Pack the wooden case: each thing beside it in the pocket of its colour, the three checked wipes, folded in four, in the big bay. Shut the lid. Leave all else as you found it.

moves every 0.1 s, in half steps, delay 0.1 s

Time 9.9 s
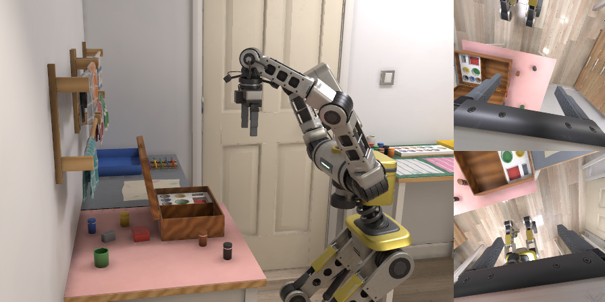C515 R521589712500600500481500598110e566561761 L517582618500600500519500402110e580562607

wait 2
L496502499501500501500
L491506498502502504500
L488510495502504504500
L484512494503506506500
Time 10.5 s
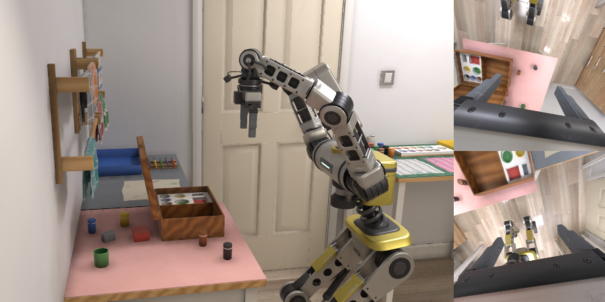C515 R521589712500600500481500598110e566561761 L516583617498600501518501402110e580562606

L477516493505508510500
L473520491506508511500
L471522490506510514500
L466524490508512518500
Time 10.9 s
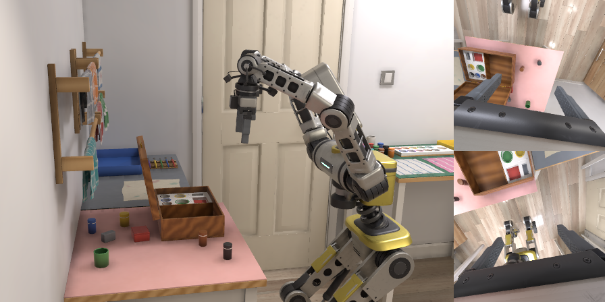C515 R521589712500600500481500598110e566561761 L510588615490599506511507401110e580564601

L463524490509512519500e501518457
L460524490510514522500e501522455
L456524492510516525500e505522456
L454520494510516528500e506524454
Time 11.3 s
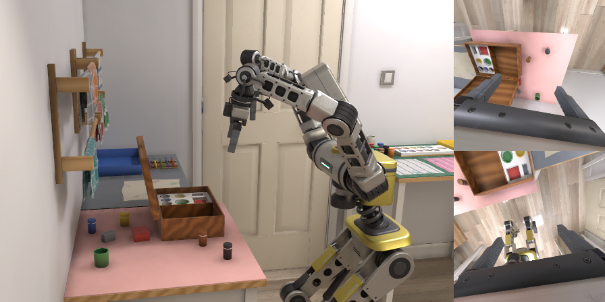C515 R521589712500600500481500598110e566561761 L501593613475596515498515401110e580568592

L456516495510516534500e510528450
L455512496512518538500
L456504498512518541500
L459496498511518545500
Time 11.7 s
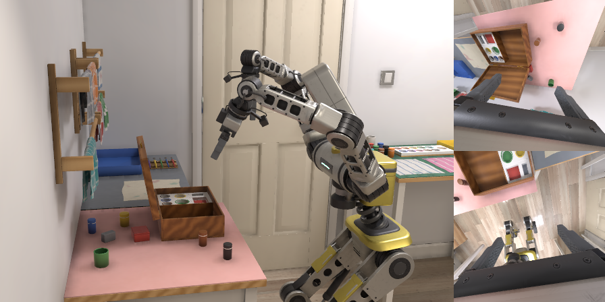C515 R521589712500600500481500598110e566561761 L491596613453584527480520404110e583574581

L463486499509516549500e520542442
L469472499511516553500e522548444
L476460497510514558500e527548446
L484444494508512562500e532550450
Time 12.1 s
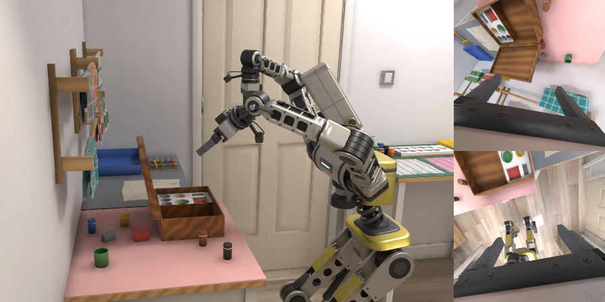C515 R521589712500600500481500598110e566561761 L484590612428557540462515409110e588584569

L494426489503508568500e532548456
L499410483498504574500
L508392480488500581500
L512380478478494583500e518528481
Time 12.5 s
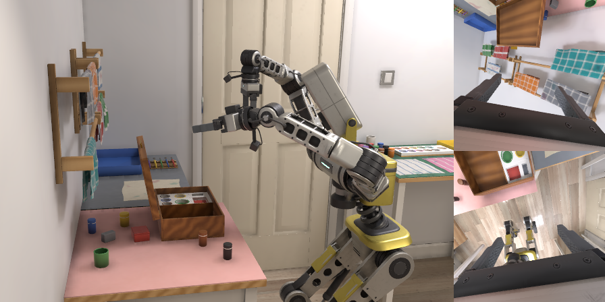C515 R521589712500600500481500598110e566561761 L484571609410512542457489411110e595593561

L515388484469490575500e507518490
L511414491463488564500e500506497
L505440494460486553500e497500500
L501466499457486544500e497500500
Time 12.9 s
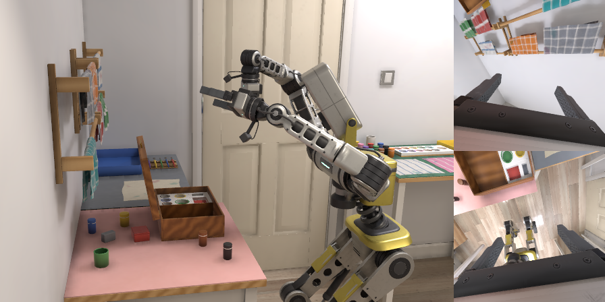C515 R521589712500600500481500598110e566561761 L487551606410477536479449417110e595596560

L500490503452488538500e499504499
L503508508448490536500e503508497
L505522513445492534500
L507534520442494531500
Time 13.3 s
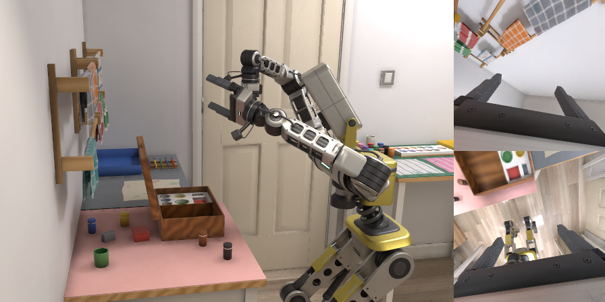C515 R521589712500600500481500598110e566561761 L487552608415467541504418442110e596597560

L510544525442498528500e504512493
L510556531442502525500
L511564535440504524500
L511574535439506520500e507510495
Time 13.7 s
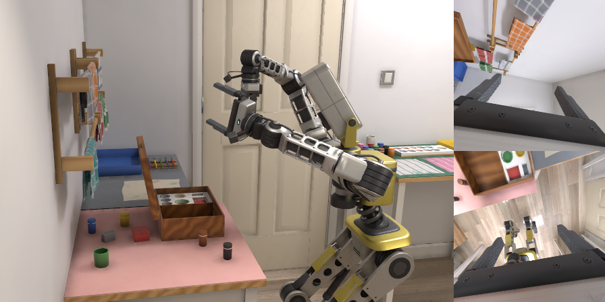C515 R521589712500600500481500598110e566561761 L490564615422472556523404483110e597599558

L514582532438508517500
L514592529440508515500
L515596525440510513500e505510494
L516602518441512508500e504510496
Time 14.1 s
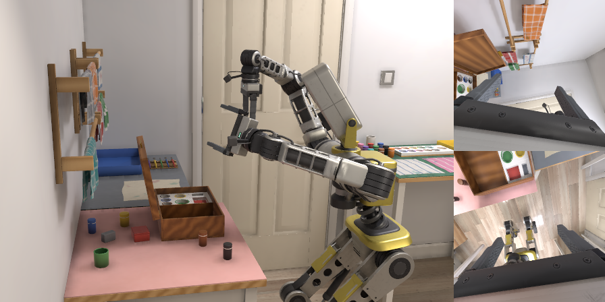C515 R521589712500600500481500598110e566561761 L493583621428492569535410525110e598601557

L516606509442512507500e506506497
L517606505444512505500e506506497
L518606498445512501500e504510496
L518606489446512500500
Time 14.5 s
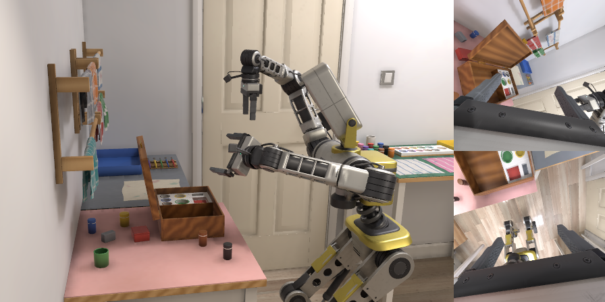C515 R521589712500600500481500598110e566561761 L497607622435520573542429556110e600603556

L518602481449512499500
L519596476450512498500
L520590472453512498500e506506497
L520584469457510496500e504512496
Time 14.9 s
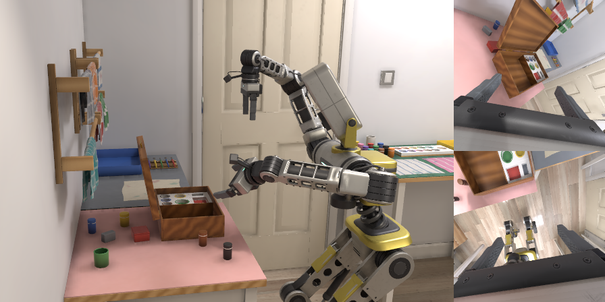C515 R521589712500600500481500598110e566561761 L501628617442547566548454575110e601604556

L518578465459508495500e503508497
L517570464460508496500
L515564465464508497500
L514556464469506496500
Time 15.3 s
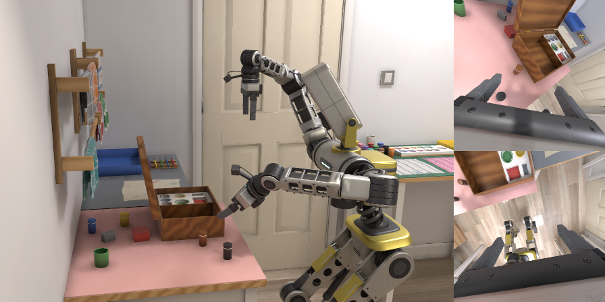C515 R521589712500600500481500598110e566561761 L505644610447566553552476582110e602606555

L514548464471506496500
L513542468473504497500
L510536471476504497500e501506499
L510528474480504495500e499508499
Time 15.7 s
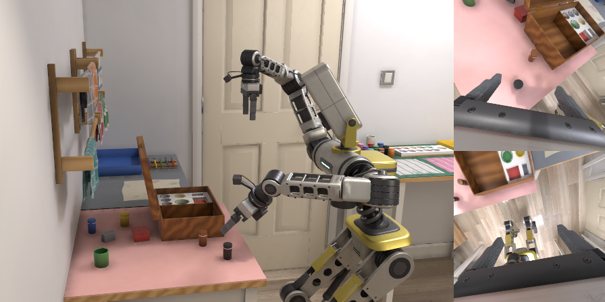C515 R521589712500600500481500598110e566561761 L507653602450577540555492583110e602606555

L507522477484502496500
L506518481487502499500
L506514487490502499500
L504508493
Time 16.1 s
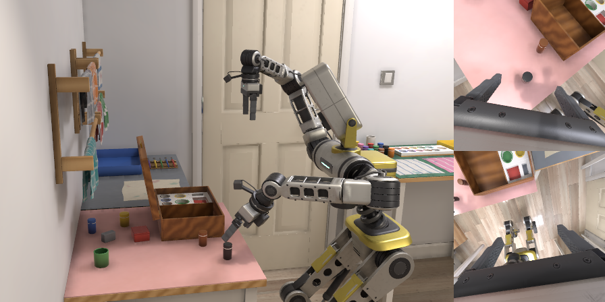C515 R521589712500600500481500598110e566561761 L509658598452581533556499583110e603607554

L500504497497500500500
hold
L500500500
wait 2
L499504501500500500495
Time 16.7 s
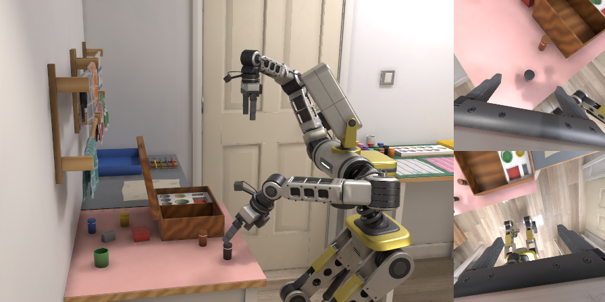C515 R521589712500600500481500598110e566561761 L509658598452582532556500583110e603607554

L494510503500500500472
L493518505e486512501
L490522505501500499476e487514499
L489526506e483512501
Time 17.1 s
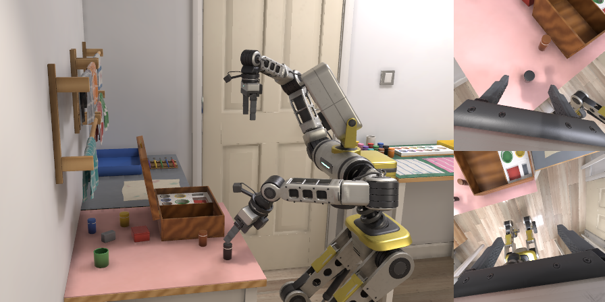C515 R521589712500600500481500598110e566561761 L508661598452582532556500583068e601609554

L488526508500500500492e483514501
L488526508e482512502
L488526508
L488526508
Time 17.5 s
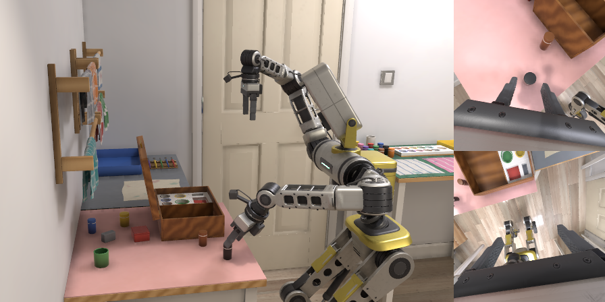C515 R521589712500600500481500598110e566561761 L505667600453582533556499583049e597611555

L490526508500500500496
L492522506
L493516505
L494510503
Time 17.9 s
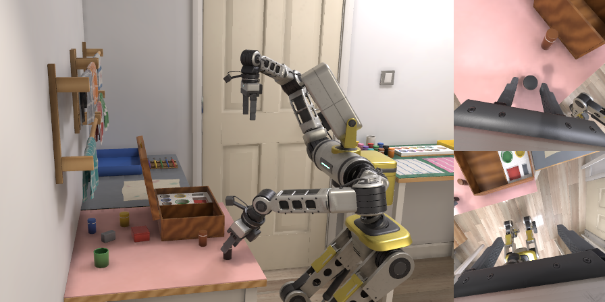C515 R521589712500600500481500598110e566561761 L503672602453582533556499583045e594612556

L496506502
hold
hold
hold
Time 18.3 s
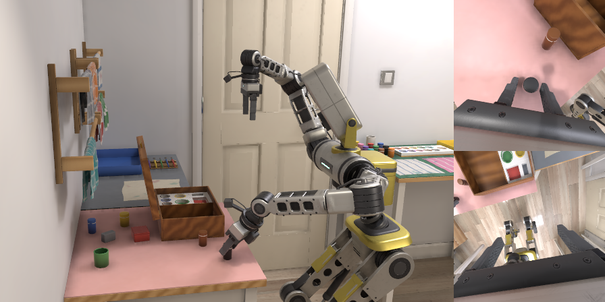C515 R521589712500600500481500598110e566561761 L502673602453582533556499583045e593612556

L500500500500500500496
hold
L500500500500500500496
hold
L500500500500500500496
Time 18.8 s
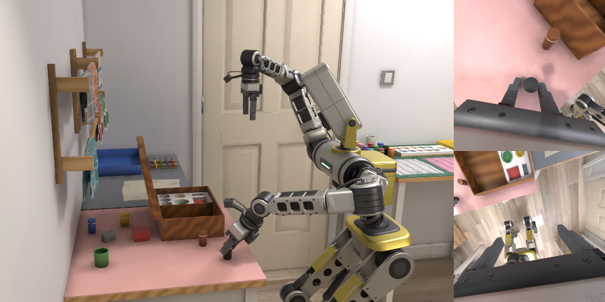C515 R521589712500600500481500598110e566561761 L502673602453582533556499583037e593612556

hold
L500500500500500500496
hold
L500500500500500500496
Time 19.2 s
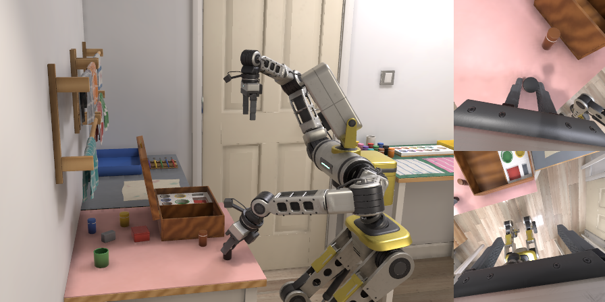C515 R521589712500600500481500598110e566561761 L502673602453582533556499583027e593612556

hold
L500500500500500500496
hold
L500500500500500500496
hold
L500500500500500500505
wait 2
L501488501
L501474501
L500458503
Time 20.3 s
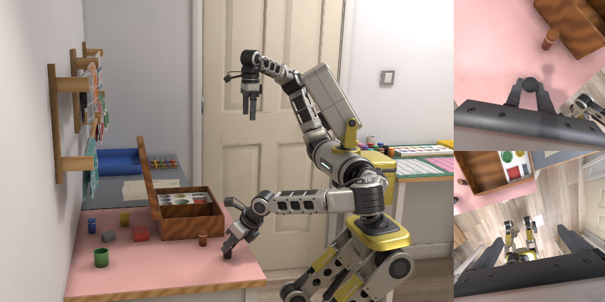C515 R521589712500600500481500598110e566561761 L503670602453582533556500583027e594611556

L500450506
L502444515
L505442527
L508442542
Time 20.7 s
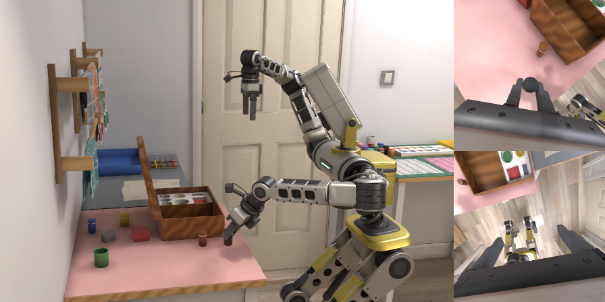C515 R521589712500600500481500598110e566561761 L503658605453582532556500583027e594608556

L510446558e487462515
L510452572
L511458580
L510468585
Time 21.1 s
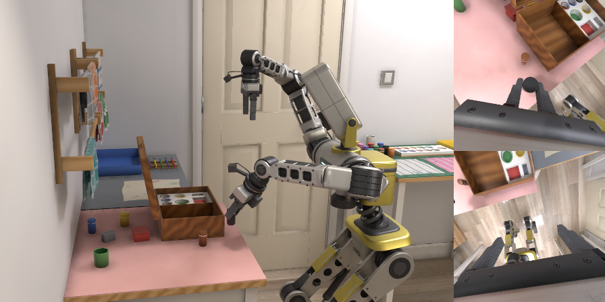C515 R521589712500600500481500598110e566561761 L505648620453582532556500583027e590600560

L508478589
L506486592
L503492595e454456547
L503494595
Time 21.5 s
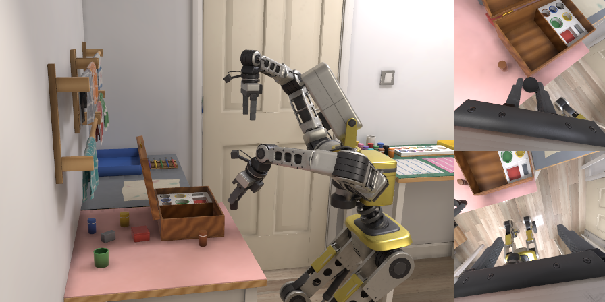C515 R521589712500600500481500598110e566561761 L507644640453582532556500583027e581591569

L504494593
L504494590
L503496586
L502496575e469474558
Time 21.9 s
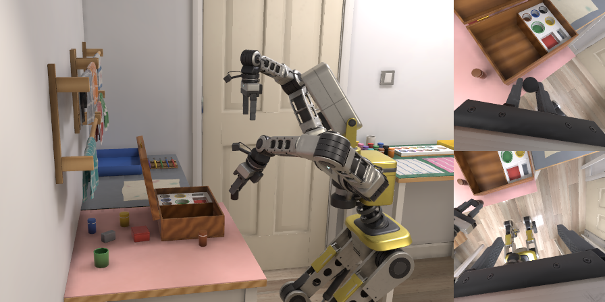C515 R521589712500600500481500598110e566561761 L508643660453582532556500583027e571584582

L503498559
L502498540
L501498523
L502498510
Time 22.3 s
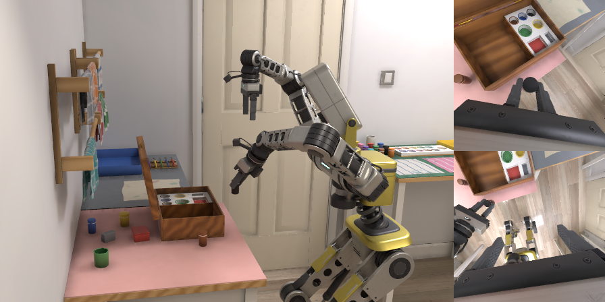C515 R521589712500600500481500598110e566561761 L508643670453582532556500583027e567581590

L500498503
hold
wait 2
B501500503
B503500510
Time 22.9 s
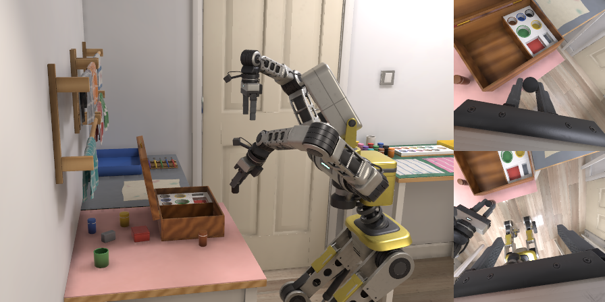C515 R521589712500600500481500598110e566561761 L508642670453582532556500583027e567581590

B505500521
B508500533
R500500497 B511500543
B513501552
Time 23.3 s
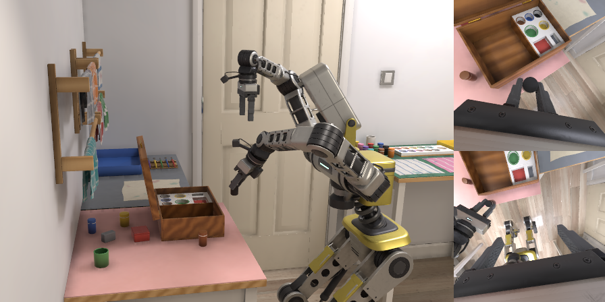C515 R516589704500600500474500596110e555561755 L507642661450582529550500587027e573581585

L500500497 B515501561
B516501568
B517501572
B519501575
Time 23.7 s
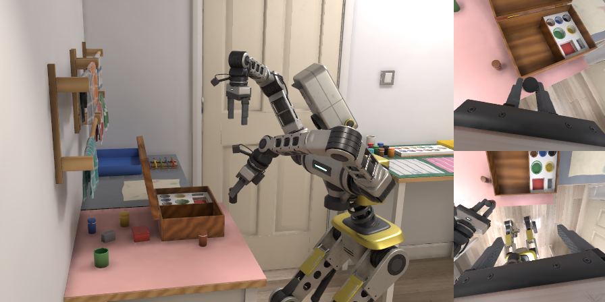C515 R507589682500600500456500590110e536561739 L507643638446582519532499595027e587581576

B519502577
R499500499 B519502578
B519501576
L500500500 B518501573
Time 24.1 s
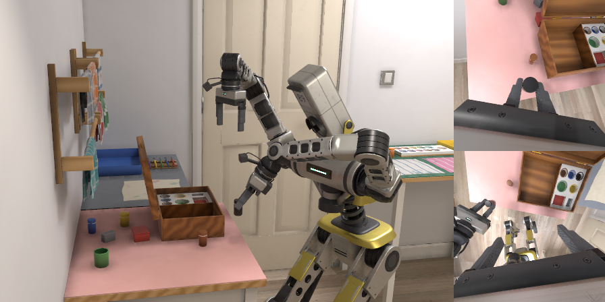C515 R503589654500600500436500577110e516561716 L512642611443582506509499600027e605581569

B516501568
B515501561
B513501553
B511501545
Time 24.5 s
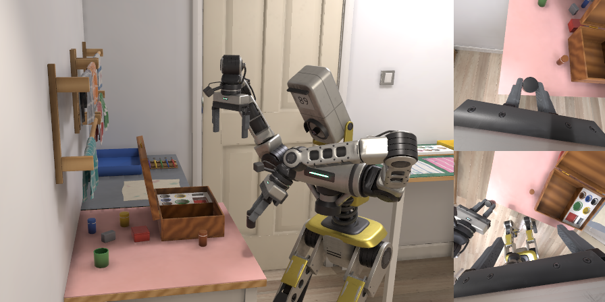C515 R504589630500600500422500562110e506561694 L522643589443582494489499599027e620581567

B509500535
R500500503 B506500524
L497500503 B503500512
B501500502
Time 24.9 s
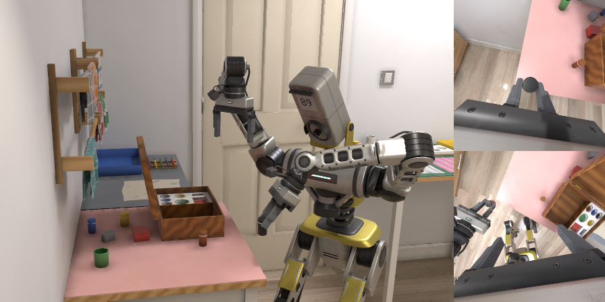C515 R506589618500600500416500554110e502561685 L528643580444582489479499598027e626581567

B501500492
B503500484
B505500476
R499500501 L497500500 B506500469
